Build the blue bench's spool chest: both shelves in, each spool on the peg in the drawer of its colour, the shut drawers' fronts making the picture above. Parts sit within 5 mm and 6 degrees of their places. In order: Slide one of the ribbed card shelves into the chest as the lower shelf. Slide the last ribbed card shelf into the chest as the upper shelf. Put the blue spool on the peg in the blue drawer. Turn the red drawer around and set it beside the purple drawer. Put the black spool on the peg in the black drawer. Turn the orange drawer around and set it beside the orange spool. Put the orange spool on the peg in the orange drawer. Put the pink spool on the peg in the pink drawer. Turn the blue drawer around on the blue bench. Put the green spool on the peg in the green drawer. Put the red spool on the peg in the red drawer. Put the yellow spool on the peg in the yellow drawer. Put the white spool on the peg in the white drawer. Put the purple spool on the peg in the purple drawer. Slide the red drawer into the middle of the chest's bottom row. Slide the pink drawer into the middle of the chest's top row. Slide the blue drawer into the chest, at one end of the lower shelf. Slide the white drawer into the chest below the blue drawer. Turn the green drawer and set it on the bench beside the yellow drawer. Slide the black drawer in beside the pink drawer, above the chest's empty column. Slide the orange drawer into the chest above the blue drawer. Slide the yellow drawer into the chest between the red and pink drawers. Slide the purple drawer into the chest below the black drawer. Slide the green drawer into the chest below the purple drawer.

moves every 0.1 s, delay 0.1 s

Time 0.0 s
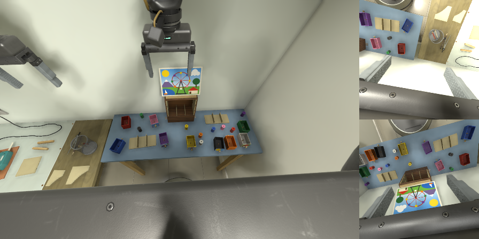C557 R497562336500600500400500495110e548471292 L395565328500600500400500495110e377484268

hold
R499497499
R498492498
R496483496
R493473494
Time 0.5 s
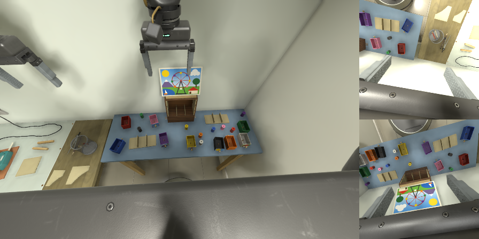C557 R496559336500600500400500495110e547470290 L395565328500600500400500495110e377484268

R491467492
R490466491
R492472493
R495482496
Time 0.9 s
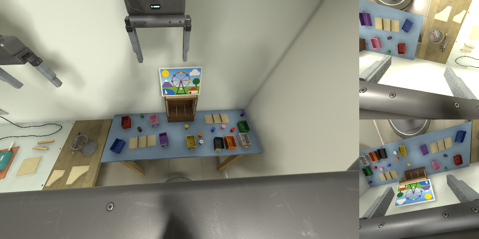C557 R493546333500600500400500495110e546468285 L395565328500600500400500495110e377485268

R498491498
hold
hold
hold
B500500501
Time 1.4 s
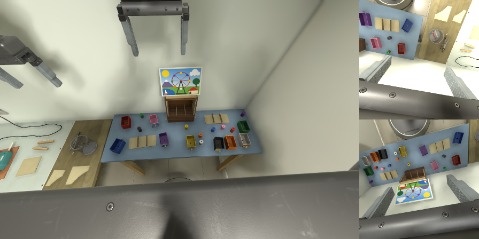C557 R492543332500600500400500495110e545467282 L394565328500600500400500495110e377484268

B500500507
B500500519
R499500500 B500500533
L498500498 B500500544
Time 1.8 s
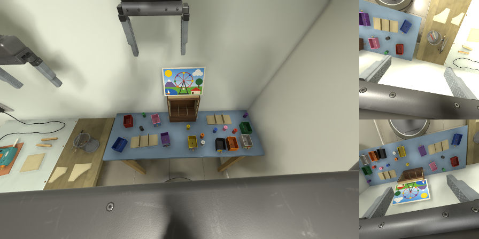C557 R492543332500600500400500495110e545467282 L394565328500600500400500495110e376484267

B500500554
B500500563
R499499499 B500500569
L500499499 B500500573
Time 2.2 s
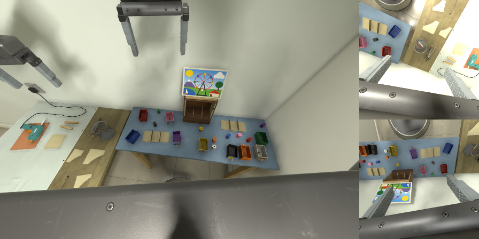C557 R492543332500600500400500495110e547467281 L394565328500600500400500495110e378484271

B500500576
R500500499 B500500576
L500500499 B500500573
B500500569
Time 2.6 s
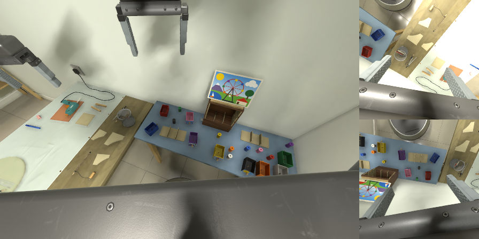C557 R491543332500600500400500495110e547467281 L394565328500600500400500495110e378485271

B500500563
B500500555
B500500546
L502500501 B500500534
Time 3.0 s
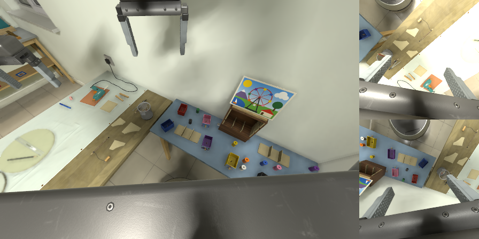C557 R491542332500600500400500495110e545467282 L394565328500600500400500495110e377485267

R502500501 B500500522
B499500509
R503500501 L502499501 B493500502
L502499501 B482500499
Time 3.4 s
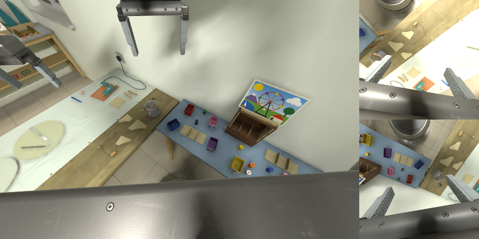C557 R492543332500600500400500495110e545467282 L395565328500600500400500495110e377485267

B468500499
B455500500
B445500501
B440500501
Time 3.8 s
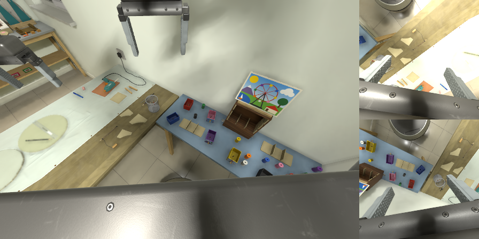C557 R492543332500600499400500495110e545467284 L395565328500600499400500496110e377484270

B440500500
B443500500
B450500500
B460500501
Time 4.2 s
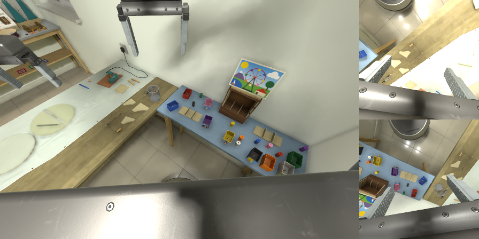C557 R492542332500600500400500495110e545467286 L395565328500600500400500495110e377484271

B472500501
B487500500
B496500497
B501500491
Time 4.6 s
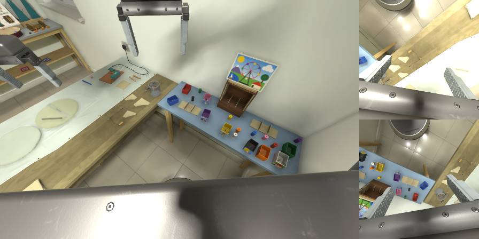C556 R492542332500600501400500495110e545467284 L395564328500600501400500495110e377485269

B501500482
B500500473
L502498498 B500500465
R503499498 B500500457
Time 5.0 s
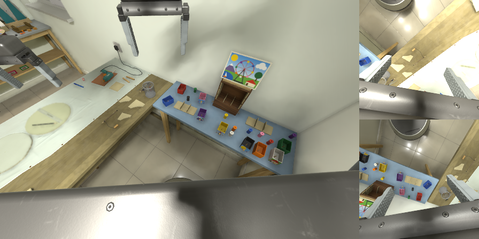C557 R492543332500600500400500495110e545467282 L395565328500600500400500495110e377484266

B500500451
R501501502 L501501502 B500500444
B500500439
L501499500 B500500433
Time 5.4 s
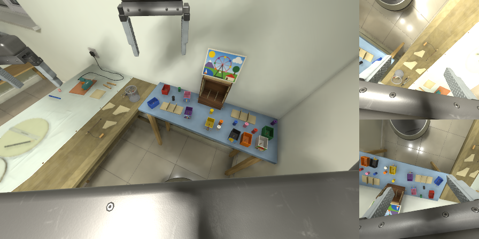C557 R492543332500600500400500495110e544467283 L395565328500600500400500495110e376484264

B500500428
B500500424
B500500422
L501500500 B500500420
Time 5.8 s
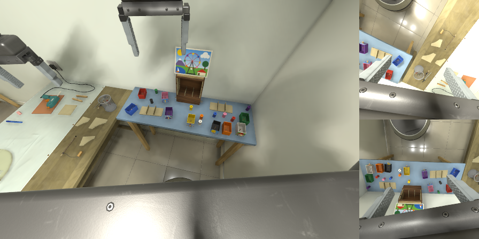C557 R492543332500600500400500495110e544467283 L395565328500600500400500495110e376484264

R501500500 L501500500 B500500419
B500500416
B500500417
B500500420
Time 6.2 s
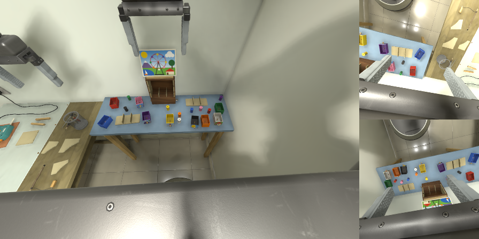C557 R492543332500600500400500495110e546467282 L395565328500600500400500496110e377484268

B500500423
B500500425
B500500429
B500500434
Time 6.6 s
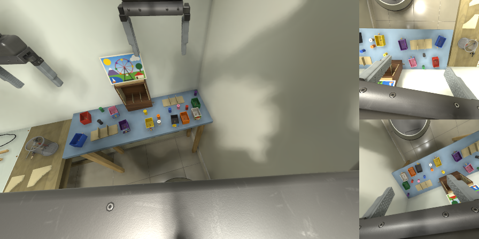C557 R492543332500600500400500495110e544467283 L395565328500600500400500495110e376484265

B500500441
B500500447
R499499499 L499500498 B500500453
B500500460
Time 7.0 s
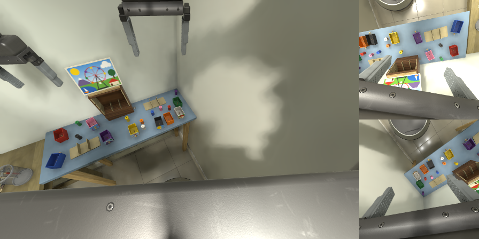C557 R492543332500600500400500495110e544467283 L395565328500600500400500496110e376484266

R499500499 B500500469
B500500477
L499500499 B500500485
R499500499 L498500499 B500500493
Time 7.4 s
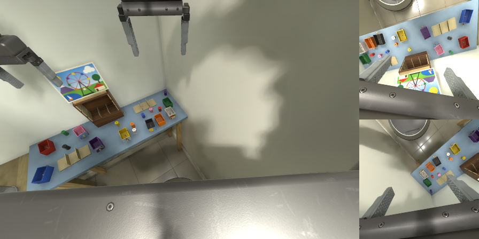C557 R492543332500600500400500495110e545467282 L395565328500600500400500495110e377484268

hold
hold
hold
hold
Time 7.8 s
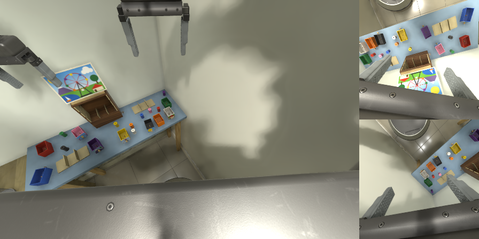C557 R492543332500600500400500495110e546467282 L394565328500600500400500495110e377484268

hold
L500500500
L498500499500502500500
L496501499501504500500
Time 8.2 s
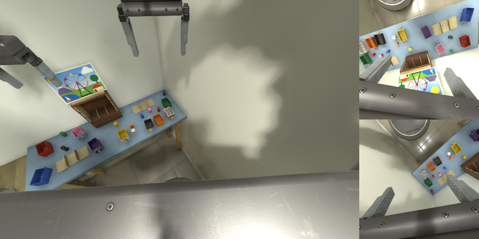C557 R492543332500600500400500495110e545467282 L394565328500600500400500497110e377485268

L494502500502507500500
L492503499503509500500
L489504499503511500500e495501490
L487505498504514501500e495500489
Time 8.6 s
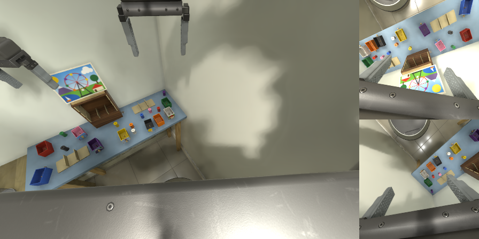C557 R492543332500600500400500495110e545467282 L391566328500600503400500507110e375486266

L485506498504517501500e493502487
L483507498505519502500e490505486
L481509497506520502500e489506484
L479511497507521503500e489506481
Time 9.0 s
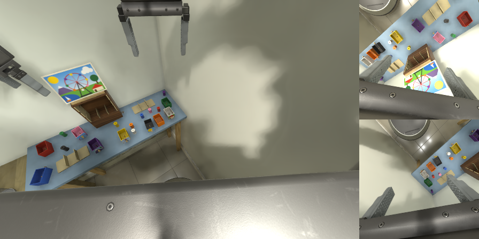C557 R492543332500600500400500495110e545467282 L383570327500599511407496536110e370487258

L476514496507523504500e488508480
L474516495508524506500e487510479
L474518494508525507500e486512477
L475520493508526508500e486513477
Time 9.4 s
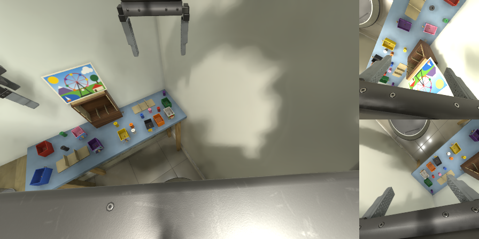C557 R492543332500600500400500495110e545467282 L374576325499598521423486562110e366490252

L476523493509527509500e486515476
L478524493509527510500e486517476
L482526492508527511500e486519478
L485527493508528512500e486521479
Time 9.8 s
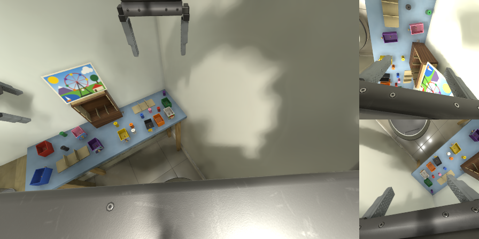C557 R492543332500600500400500495110e545467282 L363587322497593536461466586110e358499239

L489529493509528513500e487523479
L493529493509527514500
L497529494508526514500
L499530494507525516500
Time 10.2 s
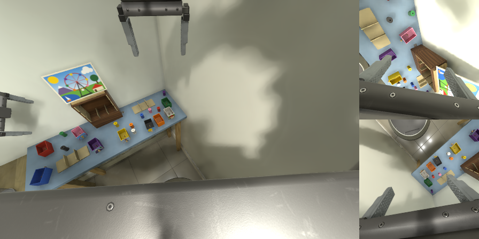C557 R492543332500600500400500495110e545467282 L359600319497587549506451587110e353510231

L500531493507523517500e490527487
L501532491506520518500e490529487
L500532489505515517500e491529488
L499531486503511516500e493525491
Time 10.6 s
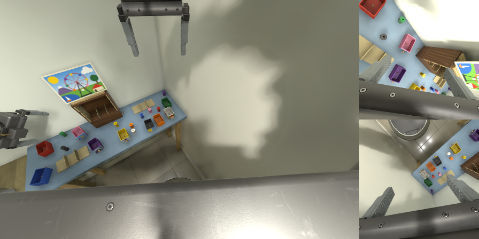C557 R492543332500600500400500495110e545467282 L359612316492581558540449576110e349519227

L499530484501508515500e495523495
L501528484499507515500e495522496
L503526483498507515500e496523497
L504523483497506514500e496519497
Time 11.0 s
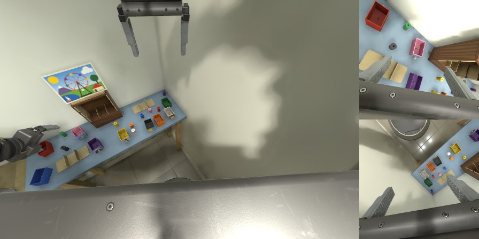C557 R492543332500600500400500495110e545467282 L359625310482578560560460569110e347529224

L504521483496505513500e497520500
L505519483495505512500e497517499
L505517484494505511500e498517501
L505515485494504510500e498514502
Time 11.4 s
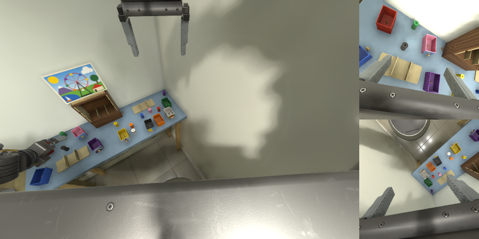C557 R492543332500600500400500495110e545467282 L361634303472577558571476566110e345538223

L505513485494504509500e498511502
L505510487495504508500e499511503
L504509488495503507500e499510501
L503508489495502505500
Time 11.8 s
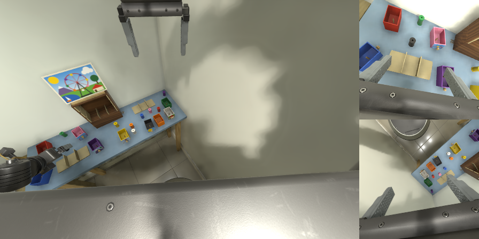C557 R492543332500600500400500495110e545466282 L363639297465577553577492563110e345543224

L502504493497502504500
L502504494497502503500
L502502496498501502500
L501501498
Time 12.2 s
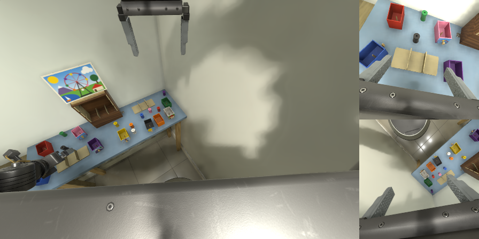C557 R492542332500600500400500495110e545467282 L364641293462578550579499561110e344545225

hold
hold
L500500500500500500495
L500503499
L501506499500500500479
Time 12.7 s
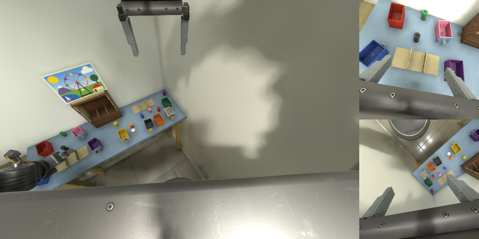C557 R492542332500600500400500495110e545467282 L364641293462578550579500561110e344545225

L502512499
L502518498500500500482
L502521498
L502519498500500500493
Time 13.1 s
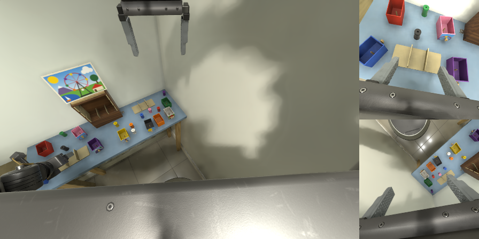C557 R492542332500600500400500495110e545467282 L364647292462578550579500561073e344551230

L502514499
L501509499
hold
L500501500
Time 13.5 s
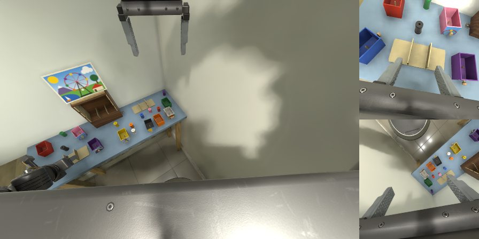C557 R492542332500600500400500495110e545467282 L365653292462578550579500561068e344555233

hold
hold
L500503501
L499507502
L497513504
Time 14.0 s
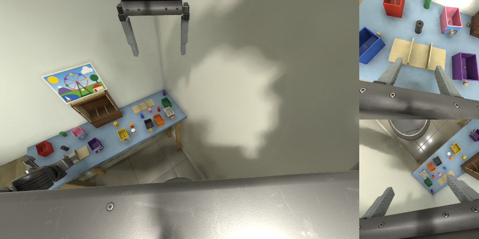C557 R492542332500600500400500495110e545467282 L365654292462578550579500561068e344555233

L496517505
L496517506
L496515505
L498511504
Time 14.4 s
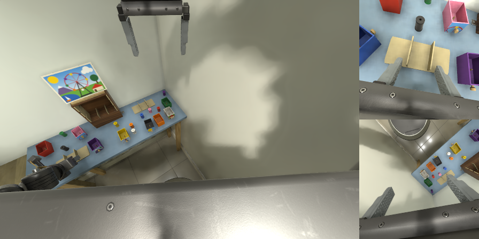C557 R492542332500600500400500495110e545467282 L363661294462578550579500561068e344561238

L499506502500500500483
L499503501
hold
L500501500
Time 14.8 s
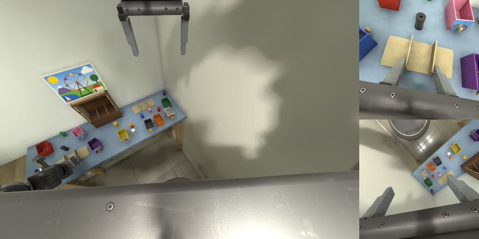C557 R492542332500600500400500495110e545467282 L362664295462578550579500561054e344562239

hold
L500501500500500500497
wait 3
L500497500
L500492500
L501483501
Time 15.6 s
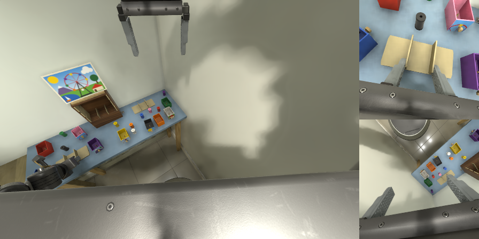C557 R492542332500600500400500495110e545467282 L362663295462578550579500561053e344562239

L503476503
L508472508500501500500
L512471514
L515477517500501500500
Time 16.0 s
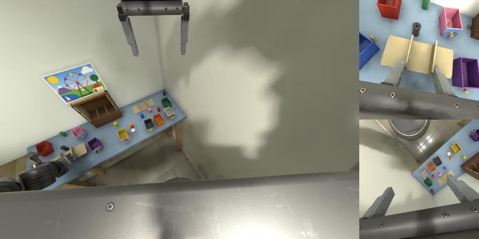C557 R492542332500600500400500495110e545467282 L364654297462578550580500560053e344556235

L516484518500501500500
L517487518
L517488518499501500500
L516489518499501500500e504512548
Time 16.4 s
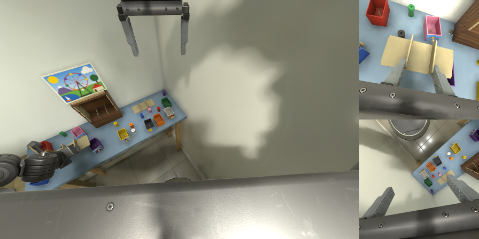C557 R492542332500600500400500495110e545467282 L372645305463578551581499559053e344558243

L515489518500501500500e508506558
L515489519500501501500e513501566
L516488520499501501500e519493573
L519488521499501500500e527475575
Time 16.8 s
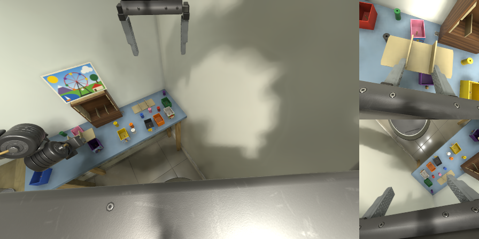C557 R492542332500600500400500495110e545467282 L379640314465578552582499557053e350558269

L518487523499501501500e532464573
L520487526499501502500e541463569
Re500500500 L526489531499501501500e548464565
L530494535499501500500e547472554
